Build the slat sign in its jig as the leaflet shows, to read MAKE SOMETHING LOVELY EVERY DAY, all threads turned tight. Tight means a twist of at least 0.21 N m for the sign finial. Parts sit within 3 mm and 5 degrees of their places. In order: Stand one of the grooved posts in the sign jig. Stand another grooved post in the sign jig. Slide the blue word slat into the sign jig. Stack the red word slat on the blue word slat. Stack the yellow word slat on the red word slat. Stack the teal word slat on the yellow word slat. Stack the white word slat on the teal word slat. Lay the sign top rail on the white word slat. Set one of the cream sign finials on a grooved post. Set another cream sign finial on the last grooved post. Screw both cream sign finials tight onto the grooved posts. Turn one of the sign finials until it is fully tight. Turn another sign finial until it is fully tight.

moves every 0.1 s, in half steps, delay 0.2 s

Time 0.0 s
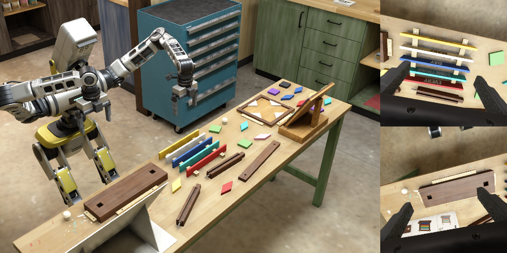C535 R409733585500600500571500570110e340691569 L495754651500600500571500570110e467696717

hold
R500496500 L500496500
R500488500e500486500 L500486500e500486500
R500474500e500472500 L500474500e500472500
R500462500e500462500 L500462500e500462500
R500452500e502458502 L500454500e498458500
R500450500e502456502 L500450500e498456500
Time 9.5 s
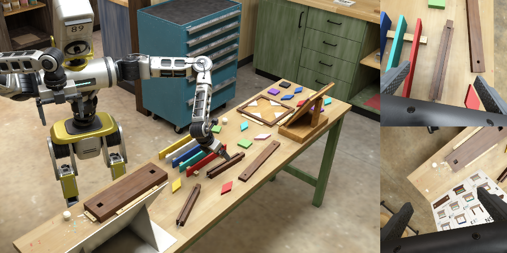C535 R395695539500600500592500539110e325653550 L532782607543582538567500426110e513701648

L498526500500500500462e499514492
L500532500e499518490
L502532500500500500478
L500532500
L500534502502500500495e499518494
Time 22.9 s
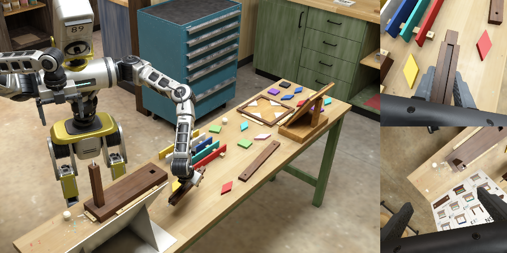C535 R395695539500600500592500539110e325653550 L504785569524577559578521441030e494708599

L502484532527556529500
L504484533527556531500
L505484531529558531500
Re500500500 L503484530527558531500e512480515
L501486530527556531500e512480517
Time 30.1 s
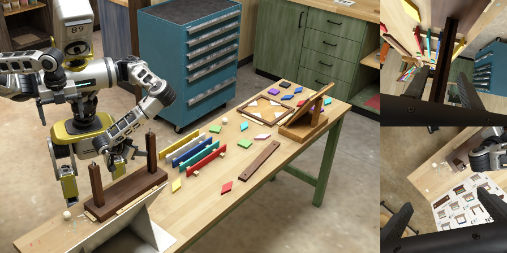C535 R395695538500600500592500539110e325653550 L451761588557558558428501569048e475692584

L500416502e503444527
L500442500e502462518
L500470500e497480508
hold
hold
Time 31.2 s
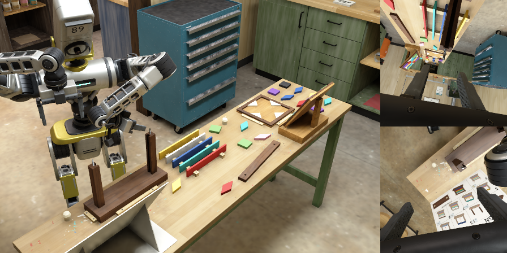C535 R396695539500600500592500539110e326653550 L451734589556557559427501569048e475671592

L502500502 B483499560
R500500500 B484499556
B488499545
R500500500 B493500529
hold
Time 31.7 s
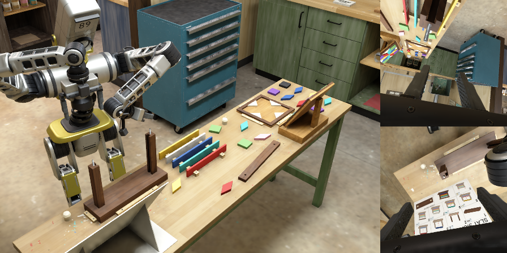C535 R412695551500600500582500557110e341653547 L456734611544558569415501553048e479671618

R498500498
R498500498
hold
L500500500
hold
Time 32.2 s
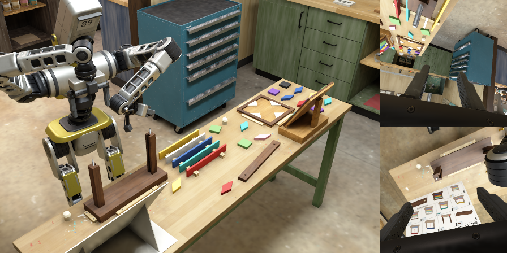C535 R415695554500600500579500561110e345653547 L457734616540558571413501549048e479671625

hold
R486512484500506500500 L522506500492494499500
R467528468500512500500 L548514501482486496500
R452544448500518500500 L578524501473478493500
R437556432500524500500e432536478 L601530499465472492500e551500580
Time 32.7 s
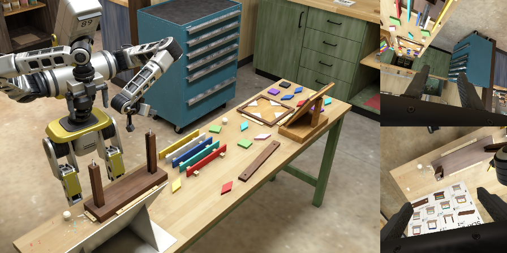C535 R413697551500600500581500558110e343654546 L460735616538560570411503546048e480671626

R426564423500528500500e422542481 L615534499459468491500e552504594
R421568419500530500500e421548483 L623534498455468491500e547512598
R421570417500530500500e425552487 L627536496453466489500e541520597
R423570419500530500500e430554492 L629536497453464489497e532526590
R426566423500528502500e440550497 L625538498453458489500e529538586
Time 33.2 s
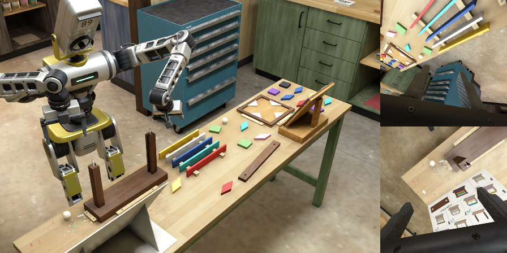C535 R394713532500600500593500537110e325664541 L489744616525581553403521514048e494673648

R433558432500524502500e452542501 L619540501453452487500e525552579
R450544448498518500500 L600542505457446485500e520560569
R466528464498512500500 L579542511463442486497e514554558
R482514482 L555540516467438488500e507538547
R495504493500502502500 L532540518473434491500e501526540
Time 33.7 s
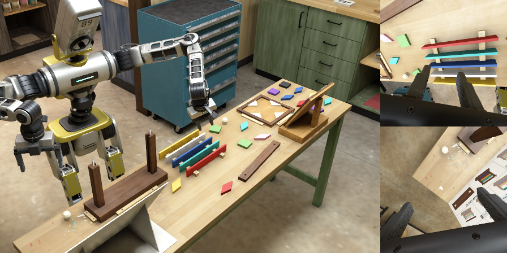C535 R377729515501600500599499516110e310677540 L519754616518595526412527462042e502684670

L508538521479432494500e500522532
L491538525482430496496e498518534
L477536526484430496500e496514536
L467534526488430499497
R500500500 L463534528490428501500
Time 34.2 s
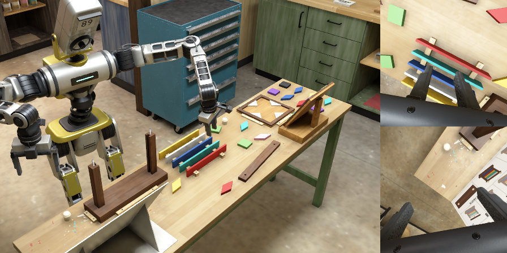C535 R376730514500600500599500514110e309678540 L524765622511598514455518413038e502692681

L461536528490428501497
L461536528488430501500
L463534526488430501497
L463534526490428501500
L463536526490428501500
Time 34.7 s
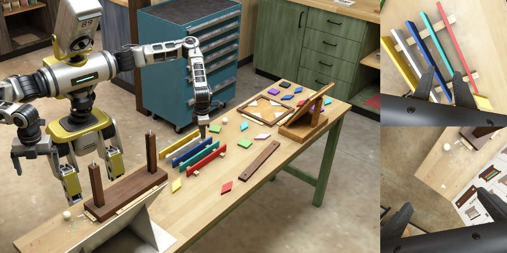C535 R376730514500600500599500515110e309678540 L514774629503600508519507402029e501697691

L467542524490434501500
L471548521492446501497
L482550514496466502500
L493544505498484500500
L500526502
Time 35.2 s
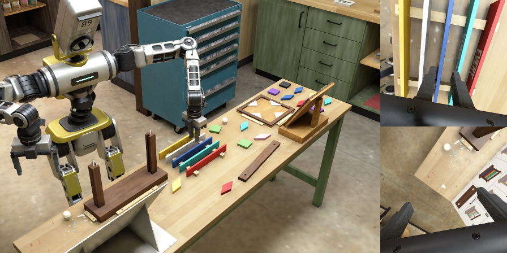C535 R375730514500600500599500515110e309678540 L505786636500600501570500428026e497702701

L500508500
hold
hold
L500522500
L500542500
L500550500
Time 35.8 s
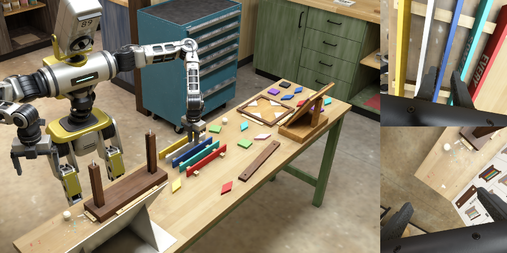C535 R375730514500600500599500515110e309678540 L505791636500600500572500431026e498703700

L500546500
L500540500
L500530500
L500516500
hold
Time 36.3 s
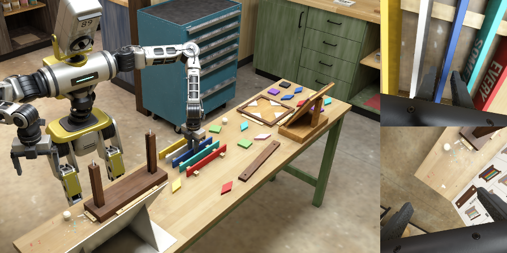C535 R375730514500600500599500515110e309678540 L504802636500600500572500431026e500705694

hold
L500500500500500500474
hold
hold
hold
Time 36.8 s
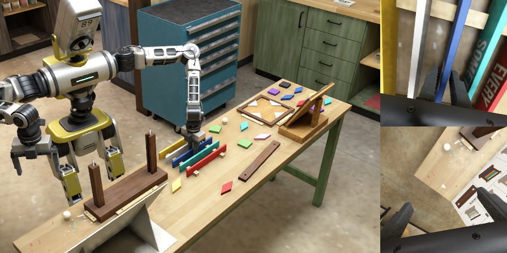C535 R375730514500600500599500515110e309678540 L504804636500600500572500431009e500706693

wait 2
L500474500
L500446500
L500422498
L499410494
L497410475
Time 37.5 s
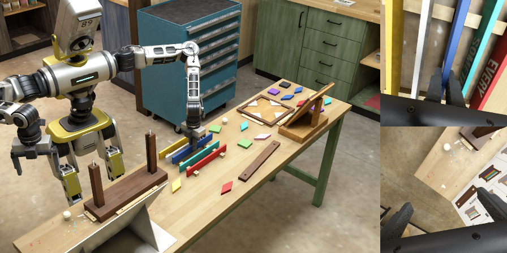C535 R376730514500600500599500515110e309678540 L505797636500600500572500431009e499705696

L493416455
L486422430
L478422413
R500500500 L468418406
L456416404
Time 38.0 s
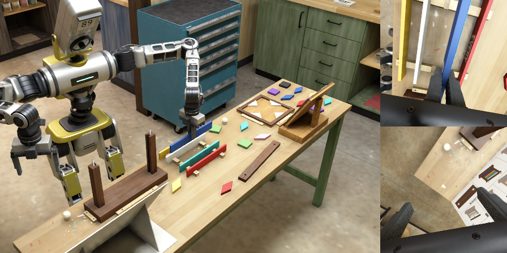C535 R376730514500600500599500514110e309678540 L502774624500600500572500431009e499700696

L446416407e510458409
L435416412e502452408
L427418419
L418422424
L409428429
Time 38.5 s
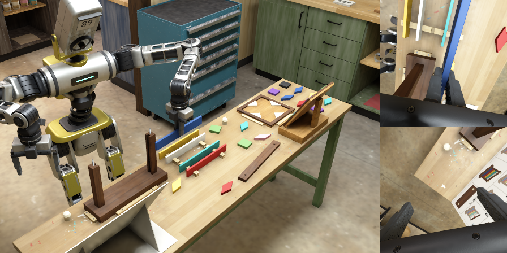C535 R376730514500600500599500515110e309678540 L488751600500600500572500431009e503690672

L401436432e472456410
L393446435e462456407
L386458441e456462408
L385470449e451470414
L390482455e449478422
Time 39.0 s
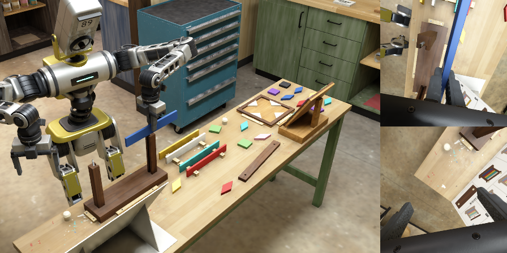C535 R376730514500600500599500515110e309678540 L461733582501600501572500431009e496679647

L407502465e455490435
L430522476e465500450
L461536488
L488538497
L500528500
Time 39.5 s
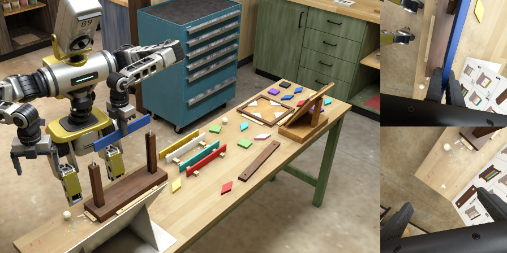C535 R375730514500600500599500515110e309678540 L436733572500600500572500431009e483674628

L502512500
L500504500
hold
hold
hold
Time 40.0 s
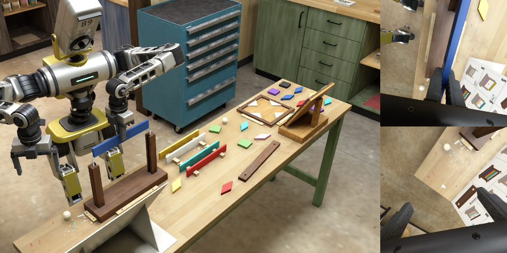C535 R375730514500600500599500515110e309678540 L435738572500600500572500431009e483677626

L500514500
L502528500
L502536500
L500534500
L500528500
L500522500
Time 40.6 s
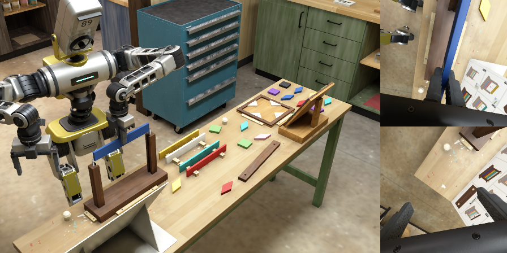C535 R376730514500600500599500515110e309678540 L436743572500600500572500431009e484679625

L500528500
L500540500e499512494
L500558500
L500574500
L500584500
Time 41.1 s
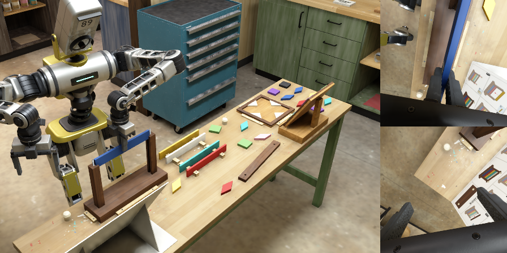C535 R376730514500600500599500515110e309678540 L436752572500600500572500431009e484683624

L500586500
L500588500e494542485
L500588500
L500584500
L500580500
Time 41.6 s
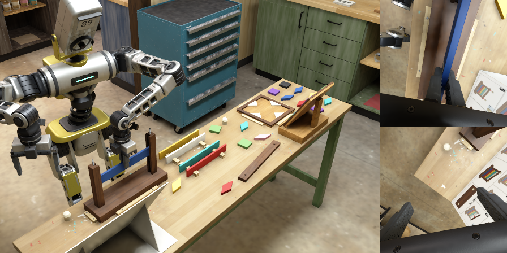C535 R376730514500600500599500515110e309678540 L436774572500600500572500431009e483694620

L500568500
L500550500
L500534500
L500526500
L500514500
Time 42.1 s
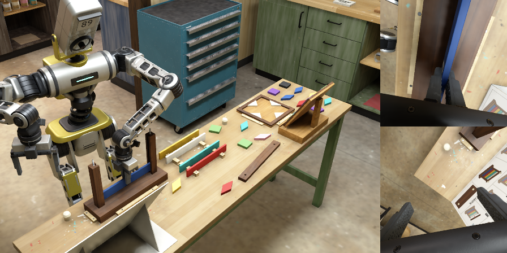C535 R376730514500600500599500515110e309678540 L436794572500600500572500431009e481706618

hold
hold
L500500500
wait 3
L500500500500500500518
hold
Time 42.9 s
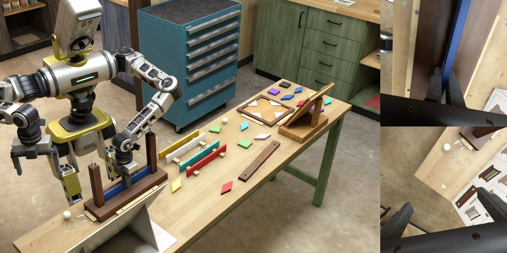C535 R376730514500600500599500515110e309678540 L436797572500600500572500431009e481708617

hold
hold
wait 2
L500478500
L500452500
L500422500
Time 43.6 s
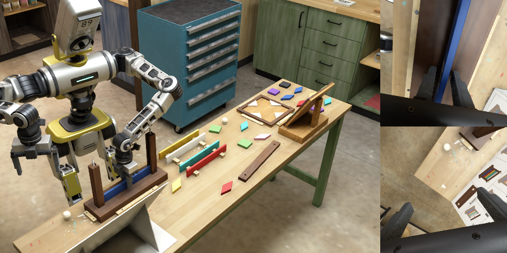C535 R376730514500600500599500515110e309678540 L436797572500600500572500431027e481709617

L500400500
L500382500e510430515
L500374500e506424517
L500380500e502434516
L500396500e502450516
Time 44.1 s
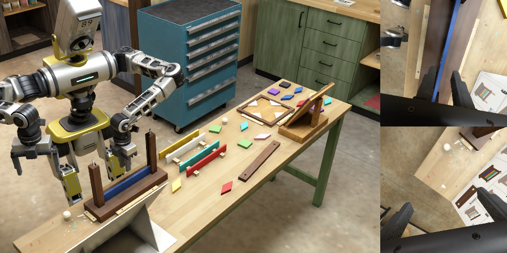C535 R376730514500600500599500515110e309678540 L436771572500600500572500431027e484696620

L498422500e499460512
L500448500
L500474500
hold
L500500500
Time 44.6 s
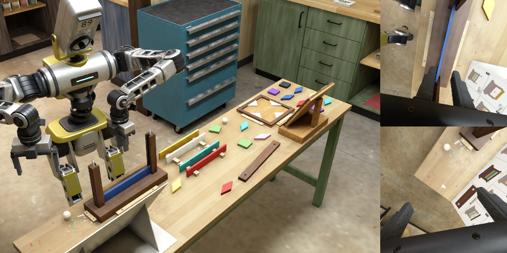C535 R375730514500600500599500514110e309678540 L435749572500600500572500431027e484682624

hold
B499500501
B491500511
L500500500 B478499529
R500498504 L500498504 B465499545
R499496506 B459498552
R502498502 B462499548
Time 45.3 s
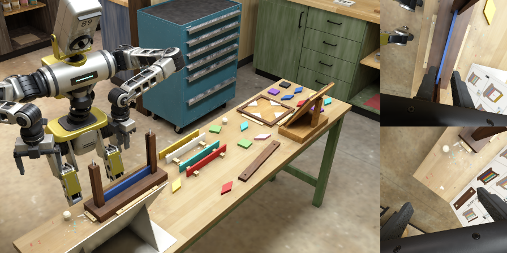C535 R378730516500600500598500518110e310678541 L436749577500600501575500434027e482682632

B473499534
R500504496 B488500515
R498504496
hold
hold
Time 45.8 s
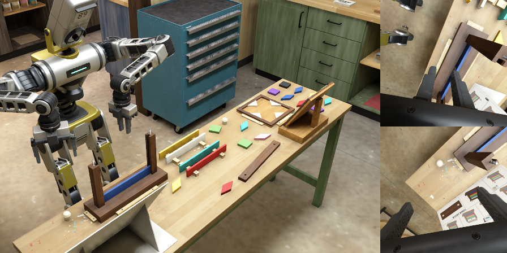C535 R386729531500600500595500532110e316678545 L434748600500600500584500445027e472682660

hold
hold
hold
L514508522500502500500
L529516546500504500500
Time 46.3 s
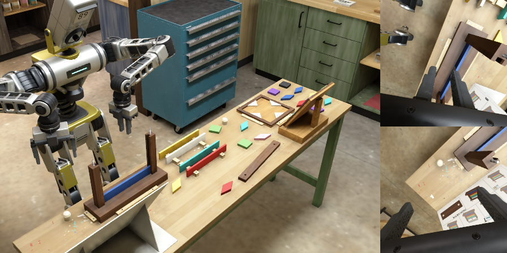C535 R386730530500600500595500532110e315678545 L435749599500600500584500445027e473682659

L549524568500506500500
L565530580500506500500
L583538582500508500500e534522605
L598544576500510500500e524522603
L610548561500508500500
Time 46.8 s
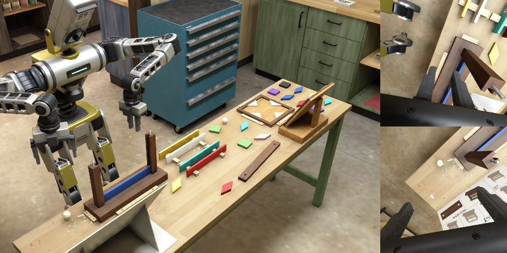C535 R386730530500600500595500532110e315678545 L445754612500600500581500442027e480685673

L618548546502508500500
L622548528502506500500
L626548510500506498500
L627548496500506498500e503526494
L628546486500506498500e501522470
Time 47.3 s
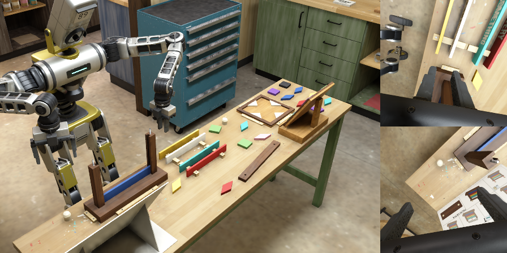C535 R386730530500600500595500532110e315678545 L475766626499600500577501436027e485693695

L625546482500506500500e501530452
L619546481e496538447
L603546481498504498500e495540439
L580548483e491542441
L548548487498502498500
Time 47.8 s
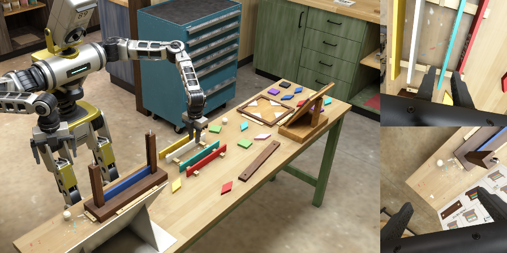C535 R386730530500600500595500532110e315678545 L509779624499600501574501432027e485702687

L519544492
L505528494
hold
hold
hold
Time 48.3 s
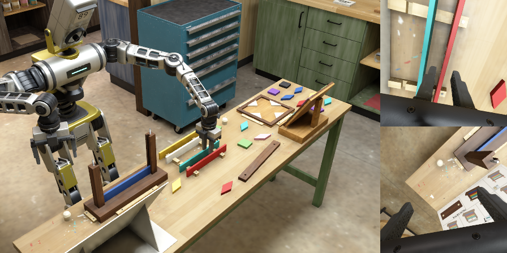C535 R386730530500600500595500532110e315678545 L521791622500600500572500431027e482711677

hold
hold
L500500498
hold
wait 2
L500520498
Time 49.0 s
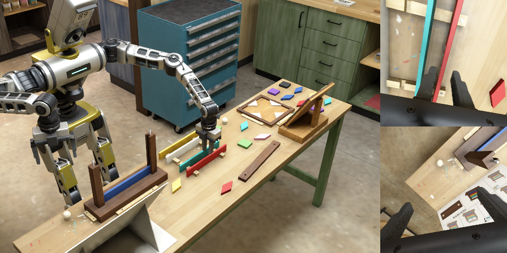C535 R386730530500600500595500532110e315678545 L521791621500600500572500431027e482711677

L500542498
L500550500
L500546500
L500540500
L500532498
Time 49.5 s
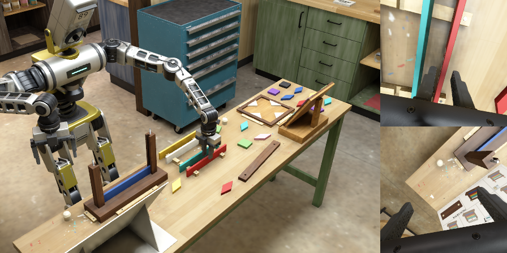C535 R386730530500600500595500532110e315678545 L521799621500600500572500431027e481715675

L500516500
L500504500
hold
L500500500500500500474
hold
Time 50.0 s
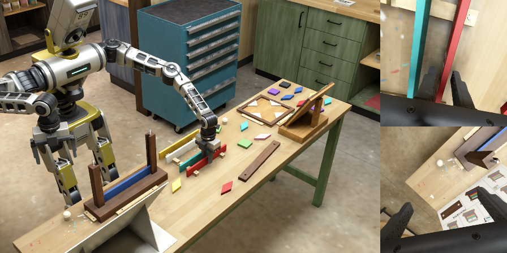C535 R386730530500600500595500532110e315678545 L520804621500600500572500431027e479720672

hold
hold
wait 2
L500476500
L500448500e514462518
L498422498e518446522
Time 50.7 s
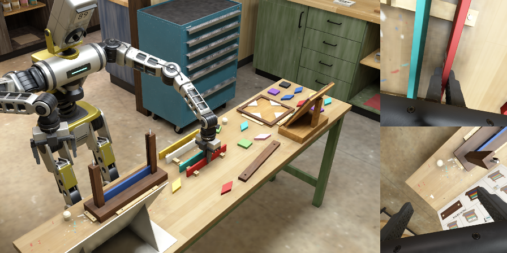C535 R386730530500600500595500532110e315678545 L520804621500600500572500431009e479720672

L491408493e515444524
L476404481e510442521
L457408469
L439418455
L426422445
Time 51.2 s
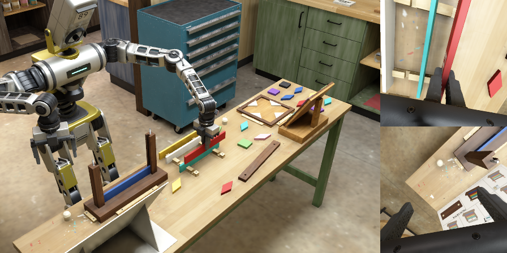C535 R386730530500600500595500532110e315678545 L517782618500600499572499431009e483707678

L418422438e491452473
L415420436
L415420436
L415420436
L414422438
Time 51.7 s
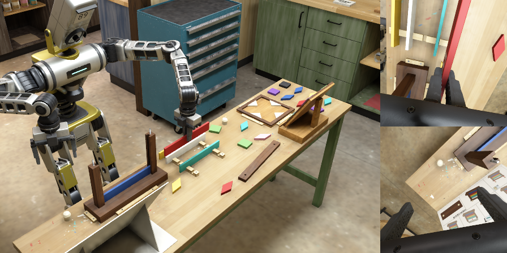C535 R386730530500600500595500532110e315678545 L496760603500600500572500431009e481694673

L414422438e468456446
L408428439
L402434441
L396446444
L391456447e450472444
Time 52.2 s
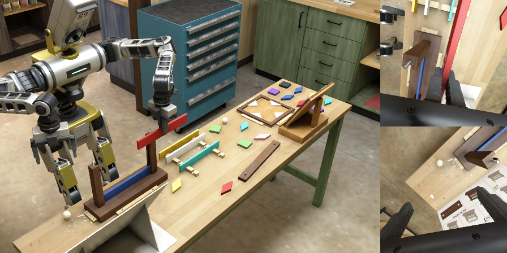C535 R386730530500600500595500532110e315678545 L471739586500600500572500431009e474683660

L389470453e450476448
L394482460e451484452
L413502470
L434520480
L463534490
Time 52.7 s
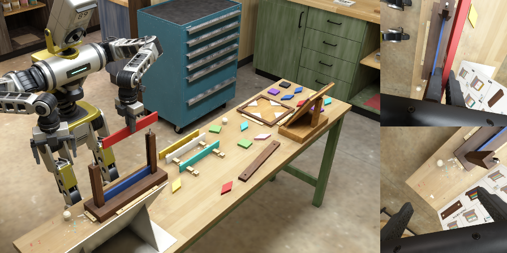C535 R386730530500600500595500532110e315678545 L442730574500600500572500431009e460677645

L488536497
L500526500
L502514500
hold
hold
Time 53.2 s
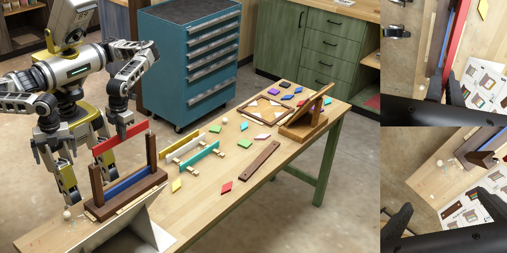C535 R386730530500600500595500532110e315678545 L435738572500600500572500431009e457680641

hold
L500514500
L500528500
L502536500
L502534500e502510498
L500528500
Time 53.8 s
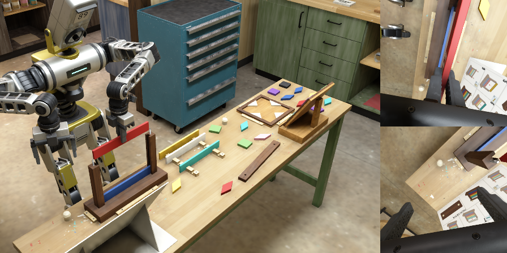C535 R386730530500600500595500532110e315678545 L435741572500600500572500431009e458682641

L498522500
L500528500
L500538500
L500558500
L500576500
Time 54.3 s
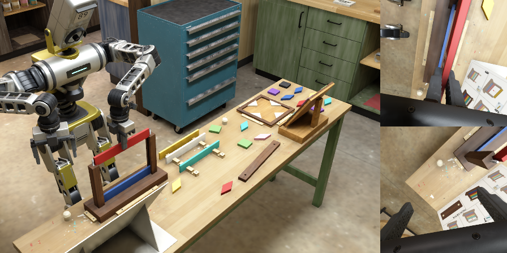C535 R386730530500600500595500532110e315678545 L436749572500600500572500431009e458685640

L500584500e499540492
L500586500e495540489
L500584500e495544491
L500580500e495544493
L500566500
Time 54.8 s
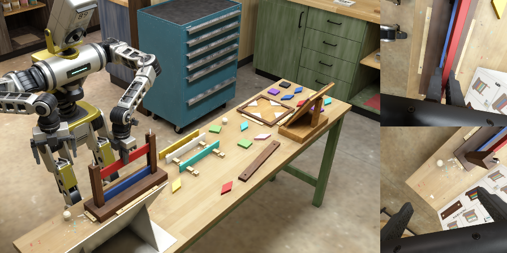C535 R386730530500600500595500532110e315678545 L436769572500600500572500431009e458696638

L500550500
L500536500
L500524500
L500514500
hold
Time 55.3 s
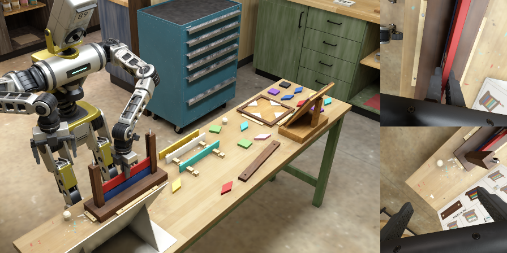C535 R386730530500600500595500532110e315678545 L436786572500600500572500431009e457705636

hold
hold
L500500500
hold
hold
hold
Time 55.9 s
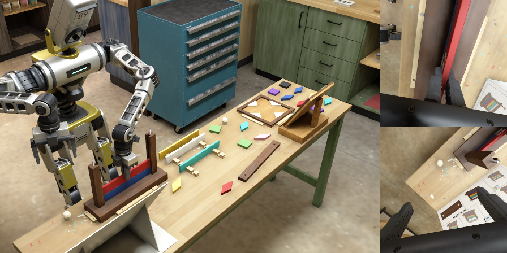C535 R386730530500600500595500532110e315678545 L435787572500600500572500431009e456706636

L500500500500500500518
hold
hold
hold
hold
hold
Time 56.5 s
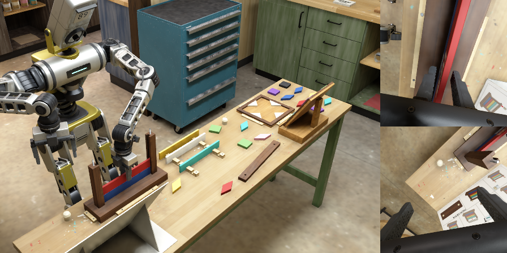C535 R386730530500600500595500532110e315678545 L435787572500600500572500431027e456706636

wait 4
L500478502
L500450502
L502418500
L500396500e511438513
L501380508e510428515
L500382522e515428526
